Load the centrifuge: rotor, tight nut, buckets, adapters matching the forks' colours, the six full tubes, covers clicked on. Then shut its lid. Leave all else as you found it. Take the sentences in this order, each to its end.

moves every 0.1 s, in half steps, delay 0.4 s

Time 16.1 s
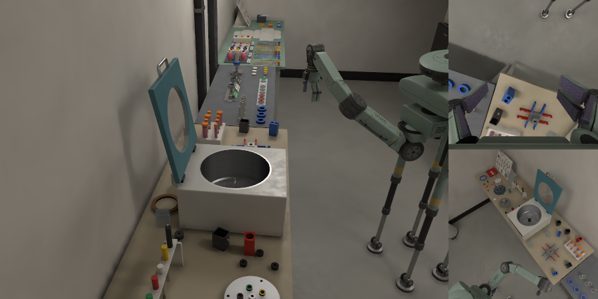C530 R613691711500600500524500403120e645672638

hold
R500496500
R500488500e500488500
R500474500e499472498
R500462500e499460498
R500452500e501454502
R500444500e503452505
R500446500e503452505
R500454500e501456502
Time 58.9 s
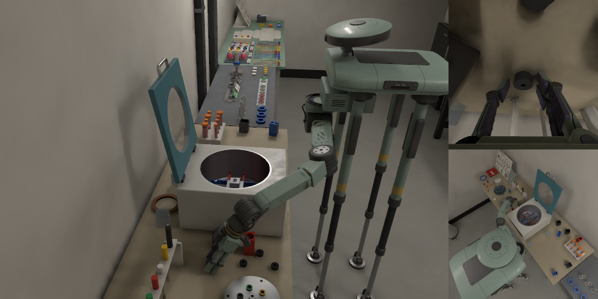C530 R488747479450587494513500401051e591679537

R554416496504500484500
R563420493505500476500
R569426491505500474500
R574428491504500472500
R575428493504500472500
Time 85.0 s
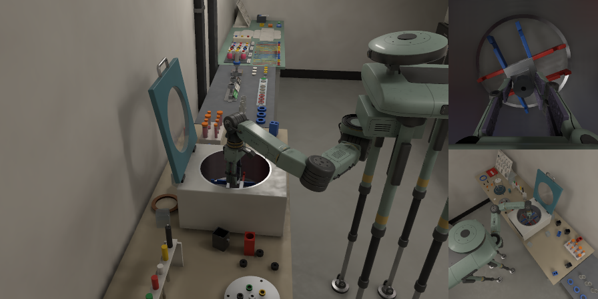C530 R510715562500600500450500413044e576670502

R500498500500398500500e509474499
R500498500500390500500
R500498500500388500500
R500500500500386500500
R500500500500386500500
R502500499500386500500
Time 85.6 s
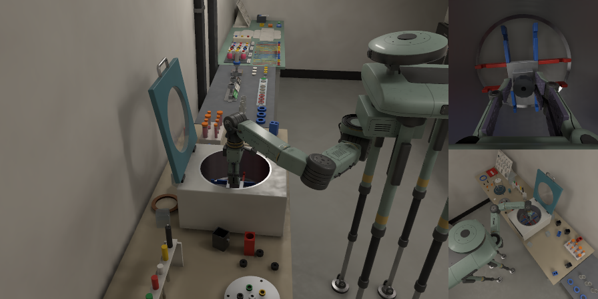C530 R510715562500600500499500400044e577665502

R500498500500386500500
R499498498500388500500
R500500500500388500500
R500500500500386500500e508476505
R500500500500386500500e503494501
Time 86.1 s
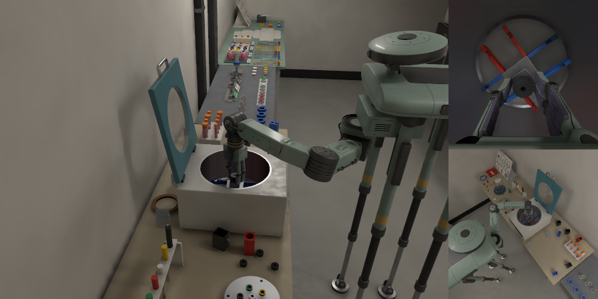C530 R510715562500600500585500447044e578659503

R499500498498388501500
R500500500500388500500e499504498
R500498500500388500500e499506498
R500500500500386500500
R500500500498386501500e499506498
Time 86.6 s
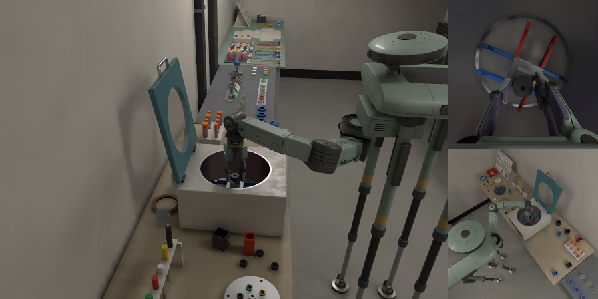C530 R510714562500600500589500545044e579654504

R501500502500386500500
R500502500500388500500e500500500
R499500498500386500500e500502500
R500498500501390502500
R500500500500388500500e501504497
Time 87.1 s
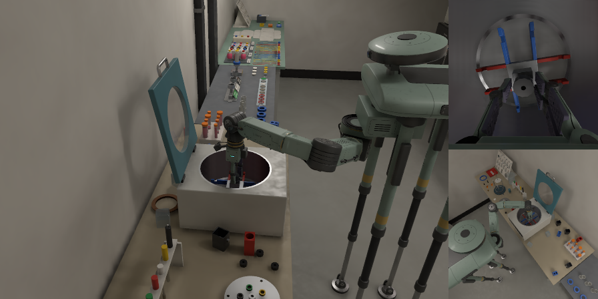C530 R510714562500600500509500600044e579655503

R500500500500386500500e497504499
R498502501500388500500e497506499
R500500500500388500500e499506498
R501498502500388500500
R500500500500386500500
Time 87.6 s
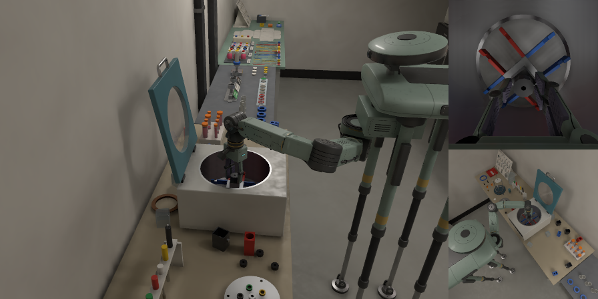C530 R510714562500600500420500559044e579655503

R500500500500410500500
R502500499500452500500
hold
R500500500
R500500500500502500476
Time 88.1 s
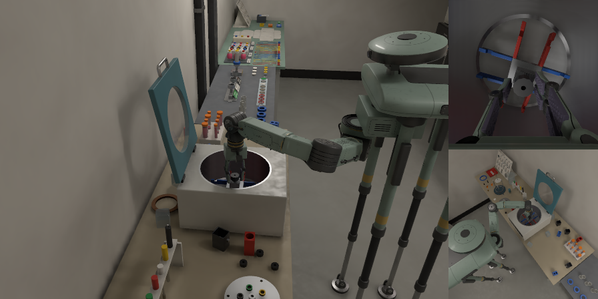C530 R510714562500600500407500464044e580651504

Re498510497
R500500500
hold
hold
hold
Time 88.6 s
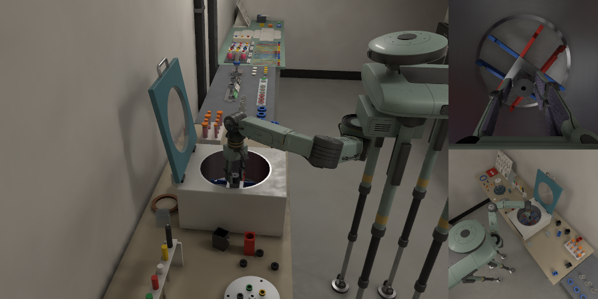C530 R510714562500600500411500454042e580651504

hold
hold
R501500502500524500500
R501500502500568500500
R501500502500600500500
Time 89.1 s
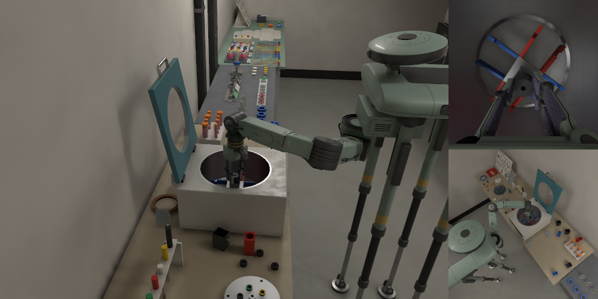C530 R510714562500600500411500454032e580652504

R501500502500612500500
R501500502499614498500
R501500502499614498500
R501500502500614500500
R501500502499616498500
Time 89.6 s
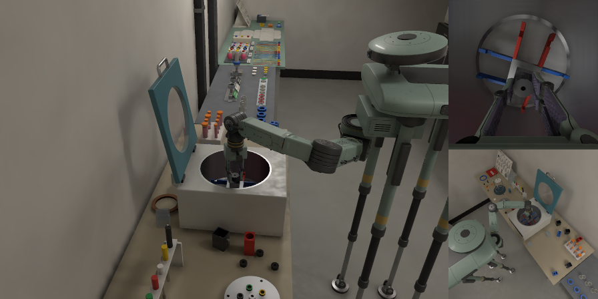C530 R510714562499600500400499502032e579656503

R501500502499616498500e489534497
R501500502500612500500
R503500501500614500500
R503500501499616498500
R503500501499614498500
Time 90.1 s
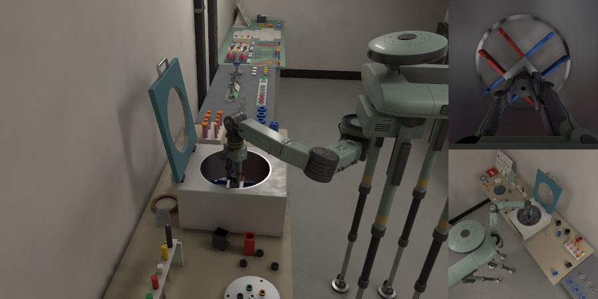C530 R510714562500600500450500587032e577664502

R503500501500614500500e500500500
R502500499500614500500e503490501
R502500499500612500500
R502500499500616500500
R502500499498616501500e502498499
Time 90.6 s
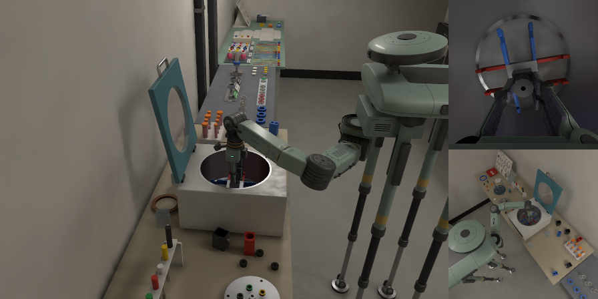C530 R510714562500600500548500588032e576668501

R502500499500612500500e503486501
R502500499500612500500
R500500500500614500500
R500500500500612500500e503498498
R500500500500612500500e504488500
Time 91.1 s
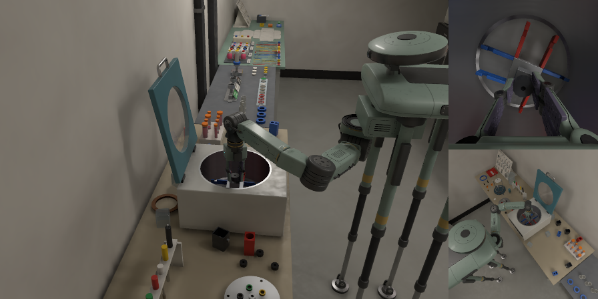C530 R510715562500600500600500505032e576668502

R500500500500614500500
R500500500500616500500
R500500500500614500500e502498499
R500500500500612500500e504486500
R500500500500614500500
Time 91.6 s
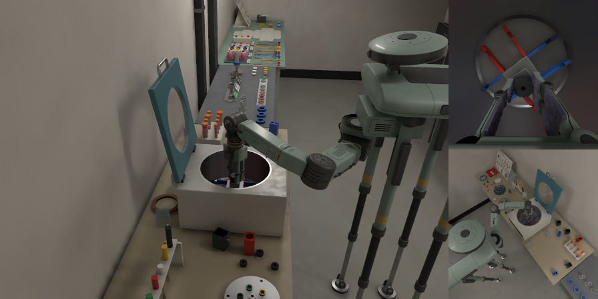C530 R510715562500600500557500418032e576668502

R500500500500590500500
R500500500500546500500
hold
hold
R500500500500500500512
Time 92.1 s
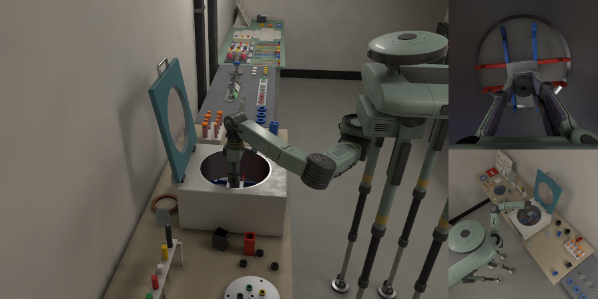C530 R510715562500600500460500408032e576669501

hold
hold
hold
R500500500500492500500
R500500500500454500500
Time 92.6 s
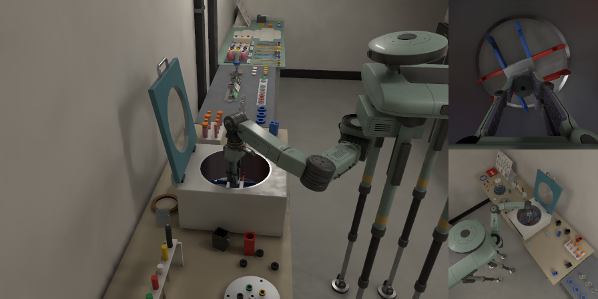C530 R510715562500600500450500414035e576669501

R500500500500414500500
R500500500500392500500
R500498500500388500500
R500498500500388500500
R500500500500386500500
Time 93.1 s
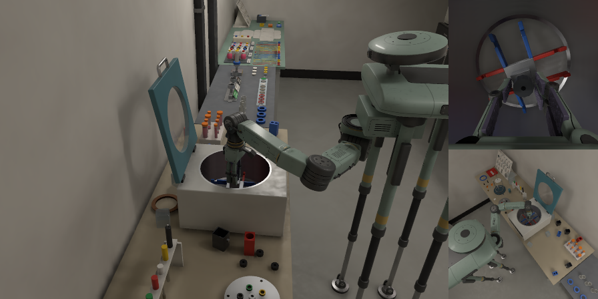C530 R510715562500600500470500405044e576668502

R500500500501386502500
R500500500501388502500e511468503
R500498500500386500500
R500498500500388500500
R500500500500388500500
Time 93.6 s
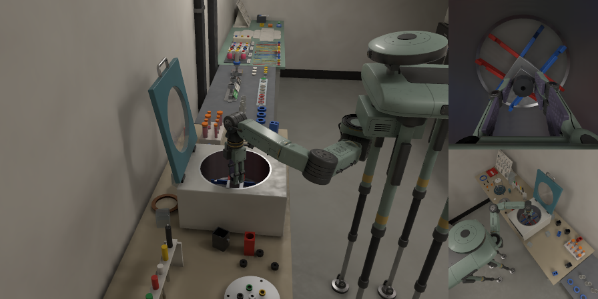C530 R510715562500600500565500424044e578662502

R500500500500386500500e503494501
R500500500500386500500
R500500500500386500500e502500499
R499498498500386500500e501506497
R500500500501386502500
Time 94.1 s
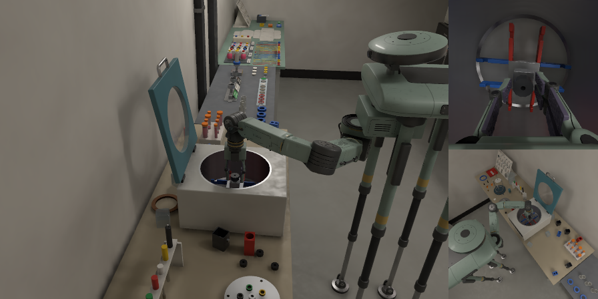C530 R510714562500600500599500515044e579655504

R500500500500388500500e500500500
R500500500500386500500e497506499
R498502501500390500500
R500500500500388500500e501504497
R500498500500388500500e499504498
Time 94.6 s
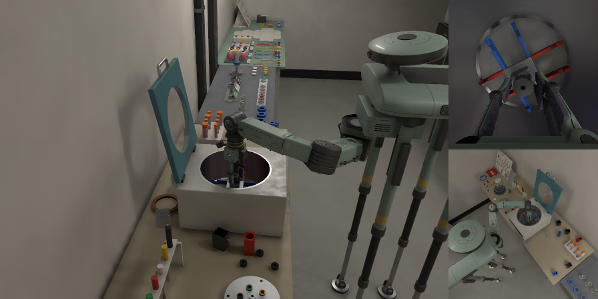C530 R510714562500600500538500593044e580654504

R500500500500388500500e500498500
R500500500500386500500e498502501
R501500502500386500500
R500502500500386500500e500502500
R500500500500386500500e499504498
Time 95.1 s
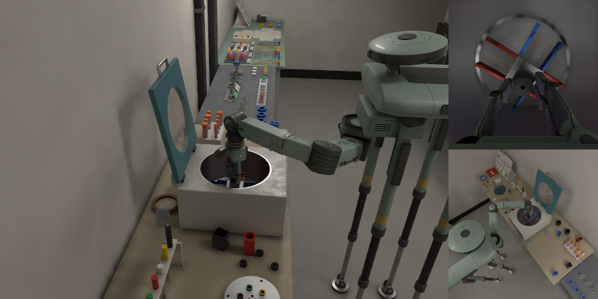C530 R510714562500600500441500581044e579654503

R500500500500386500500
R500500500500394500500
R500498500500430500500
hold
hold
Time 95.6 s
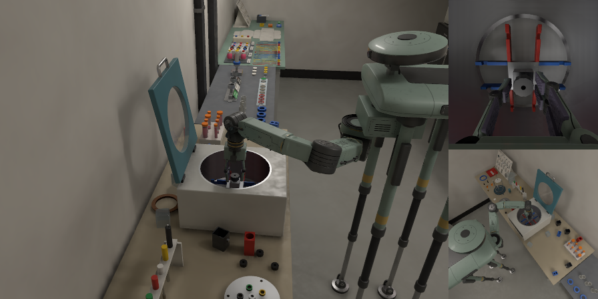C530 R510714562500600500400500493044e580654504

R500500500500500500476
hold
hold
hold
hold
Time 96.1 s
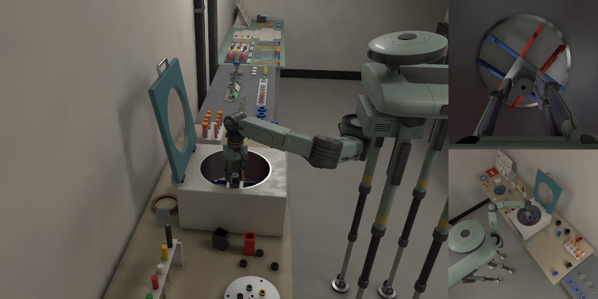C530 R510714562500600500412500453044e580651505

hold
R500502500500508500500
R500502500500546500500e496522493
R500502500500588500500
R500502500500608500500
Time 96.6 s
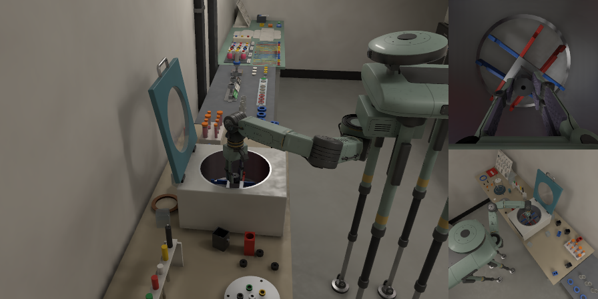C530 R510714562500600500412500453033e580651505

R500502500500612500500
R500502500500616500500
R500502500500614500500
R500502500500612500500
R500502500500612500500
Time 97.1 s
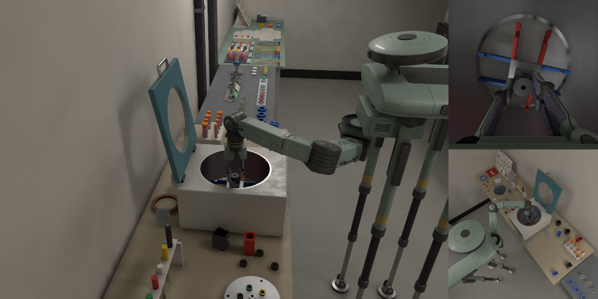C530 R510714562500600500401500513033e579657503

R500502500500612500500e492532495
R500502500500612500500
R500502500500612500500
R501502502500614500500
R501502502500614500500e498504501
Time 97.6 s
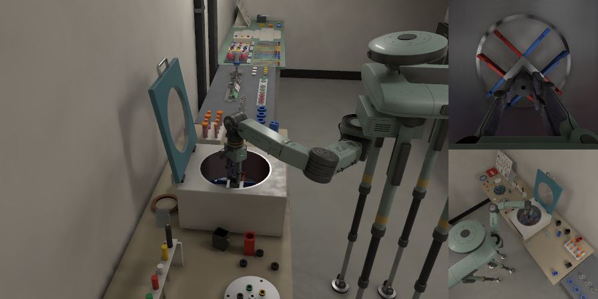C530 R510714562500600500460500592033e577664502

R501502502500612500500e501492502
R500502500500614500500
R500502500500614500500
R501502502500616500500e498500501
R501502502500614500500e503486501
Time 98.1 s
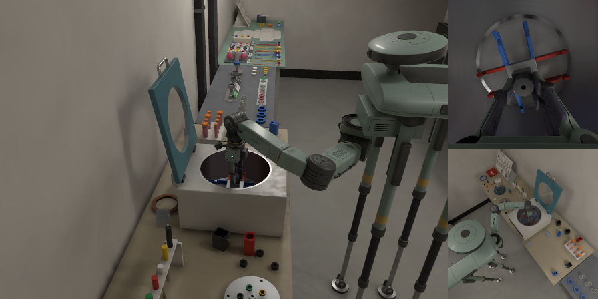C530 R510714562500600500557500582033e576667501

R501502502500612500500
R501502502500612500500
R501502502500616500500e498502501
R500502500500612500500e503490501
R502502499500612500500
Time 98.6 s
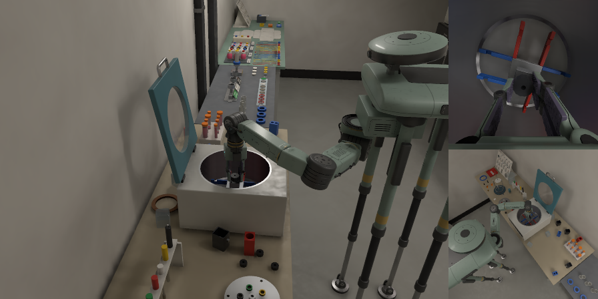C530 R510714562500600500600500495033e576668501

R502502499499612498500
R500500500499612498500e497510499
R500500500500614500500e503488501
R500500500500612500500
R500500500498604501500
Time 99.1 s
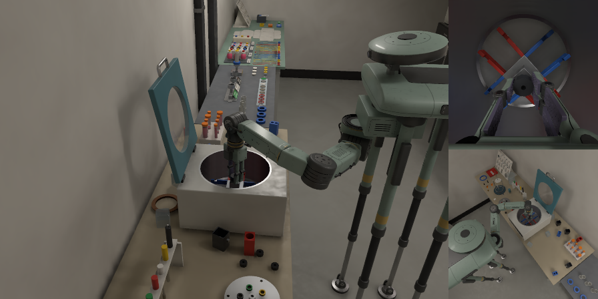C530 R510715562500600500547500412033e576669501

R500500500500568500500
hold
hold
hold
R500500500500500500511
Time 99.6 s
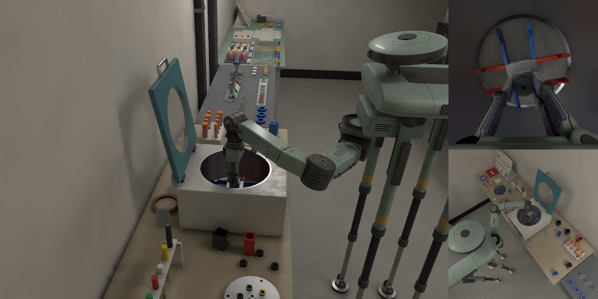C530 R510715562500600500454500411033e576670501

hold
hold
hold
hold
hold
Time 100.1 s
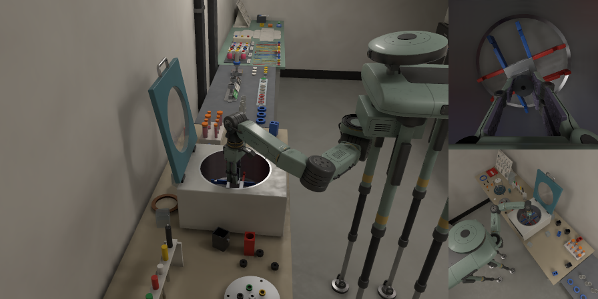C530 R510715562500600500450500413037e576670501

R500500500500476500500
R500500500500436500500
R500500500500406500500
R502500499500392500500
R500500500500392500500
R500500500500392500500e507472503
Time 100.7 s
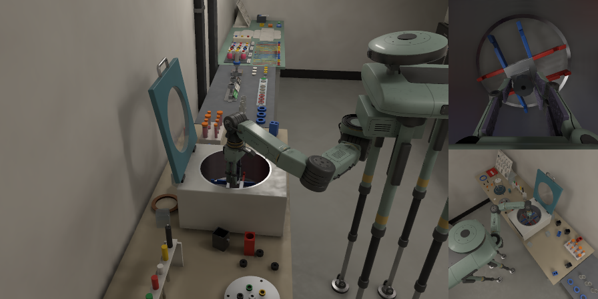C530 R510715562500600500461500408044e576669501

R500500500500392500500
R500498500500392500500
R500498500500392500500
R500498500500392500500
R500500500500392500500
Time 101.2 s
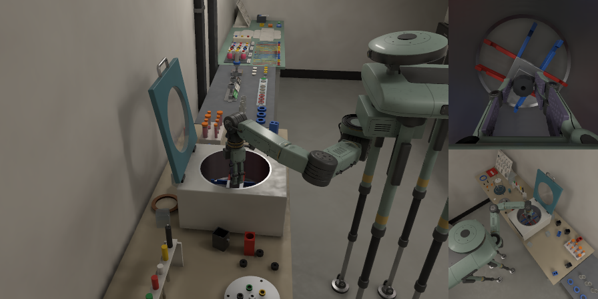C530 R510715562500600500553500415044e578662502

R500500500500394500500
R499500498500392500500e504488502
R502500499500390500500e502498499
R500500500501392502500
R500500500500392500500e499506498
